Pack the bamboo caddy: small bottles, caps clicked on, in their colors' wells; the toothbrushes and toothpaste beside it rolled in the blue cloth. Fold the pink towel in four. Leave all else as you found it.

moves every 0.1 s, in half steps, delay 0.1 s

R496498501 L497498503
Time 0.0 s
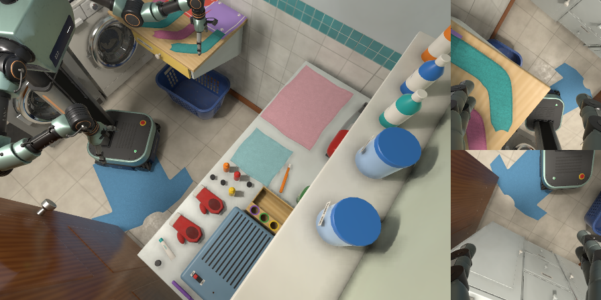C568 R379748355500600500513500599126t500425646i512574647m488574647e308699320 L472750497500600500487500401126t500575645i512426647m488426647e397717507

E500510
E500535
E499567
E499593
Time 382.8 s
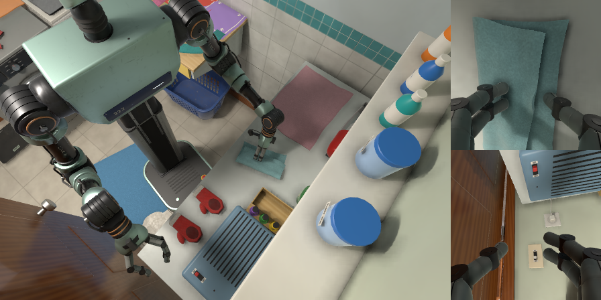C568 R450705243549564441577500564045t500468645i512531646m488530646e372715318 L542786359489596474538528588044t500531645i512470646m488470646e497710431

hold
hold
L498500499t500502500i500499500m500499500
L497500497501502498500t500505500i500496500m500496500
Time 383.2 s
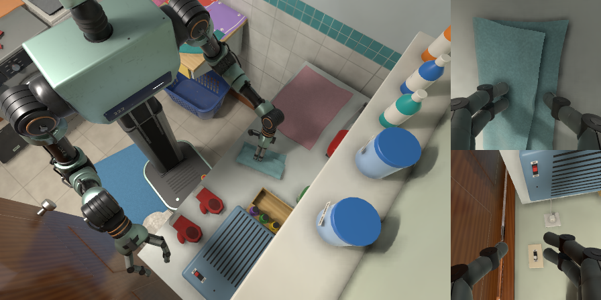C568 R450705243549564441577500564045t500468645i512531646m488530646e372715318 L542786359489596474538528588043t500531646i512470646m488470647e497710431

L495500496504502498500m500495500
L497500495504500498500t500506500m500495500
L497500495504500498500t500507500i500496501m500494500
L497500495504500498500t500507500i500495501m500493500
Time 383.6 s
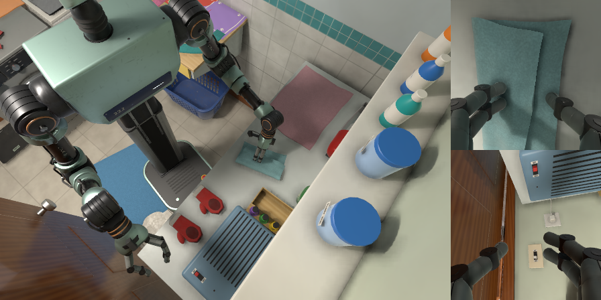C568 R450705243549564441577500564045t500468645i512531646m488530646e372715318 L542786358490597477539525589051t500535646i512467646m488466647e496710429

L497500495504500498500t500508499i500494500m500492499
L495500496504500498500t500508500i500493500m500492500
L495500496504500498500t500508500i500493500m500493500
L495500496503500497500t500509500i500495500m500491500
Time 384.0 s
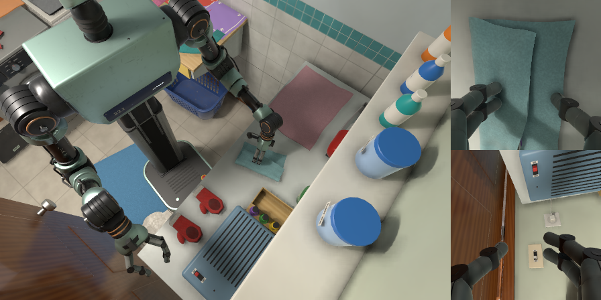C568 R450705243549564441577500564045t500468645i512531646m488530646e372715318 L541786357491598480539522589064t500541645i512460647m488460646e495711427

L497500495503500497500t500508500
L495502493t500509500i500496500m500490500
L495502493503500500500m500491500
L495502496504500498500t500507500i500494500m500489500
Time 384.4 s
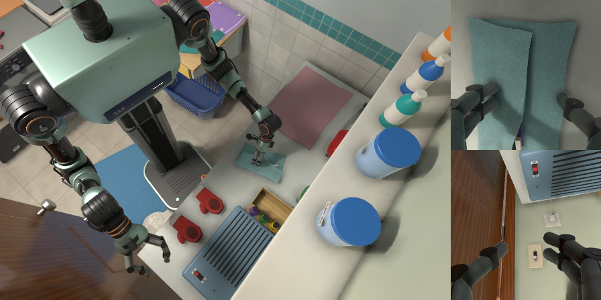C568 R450705243549564441577500564045t500468645i512531646m488530646e372715318 L541786356493598481540520590076t500549645i512456647m488455646e493712425

L495502496i500494499
L495502496503500500500t500506499i500493499m500491499
L495502496t500503499i500495499
L495502496504500498500t500504500i500494500m500495500
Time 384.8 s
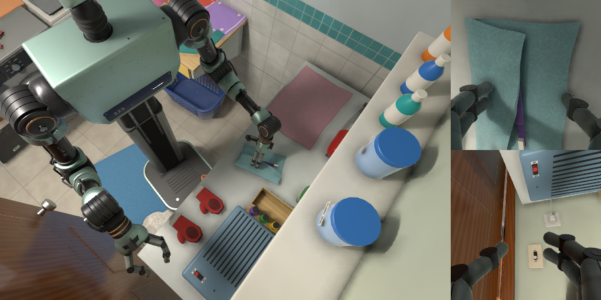C568 R450705243549564441577500564045t500468645i512531646m488530646e372715318 L540786355493598483540518590091t500555645i512449646m488444646e493713423

L495500496504500498500m500497500
L497500495t500504500i500495500m500497501
L497500495503500500500t500502500i500497500m500499501
L497500497t500503500i500496500m500498501
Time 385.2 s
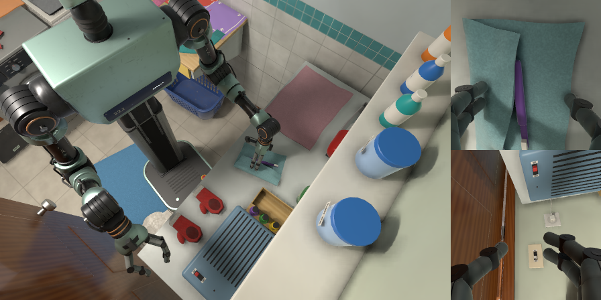C568 R450705243549564441577500564045t500468645i512531646m488530646e372715318 L540786354494599485540517590101t500559645i512443646m488440645e492713421

L497500497503500500500m500501501
L497500497t500501501i500496501m500500501
L497500497501500498500m500502501
L497500497501500498500
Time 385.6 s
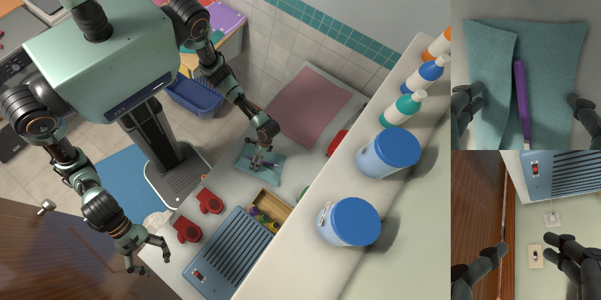C568 R450705243549564441577500564045t500468645i512531646m488530646e372715318 L539786353494599486540515590107t500562645i512438646m488437646e491714420

L497500497501500498500i500502500
L497500497t500495501i500503501m500503501
Lt500489501i500508501m500508501
Lt500483501i500512502m500512502
